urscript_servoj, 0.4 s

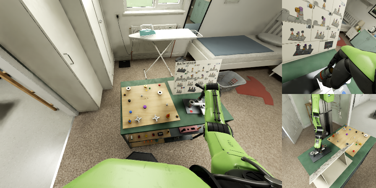R joints 34 26 58 -64 37, 624 -461 95, 0 0 -100, 69 -72 0, 19, tips 15 24 124, 16 72 125, 6 44 70, -10 42 62. Torso joints 786. Base. Camera 124 6 734, 60 5 -80, 9 -100 0
servoj([0.5967, 0.4544, 1.0117, -1.1156, 0.6466])
rq_move(205)
set_thumb([0.015, 0.024, 0.124])
set_index([0.016, 0.072, 0.125])
set_middle([0.006, 0.044, 0.070])
set_ring([-0.010, 0.042, 0.062])
set_torso([0.786])
set_base([0.000, 0.000, 0.0000])

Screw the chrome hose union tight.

servoj([0.5966, 0.4535, 1.0115, -1.1160, 0.6472])
rq_move(237)
set_thumb([-0.004, 0.033, 0.125])
set_index([0.032, 0.063, 0.125])
set_middle([0.006, 0.044, 0.069])
set_ring([-0.010, 0.042, 0.061])
set_base([0.000, 0.000, -0.0001])
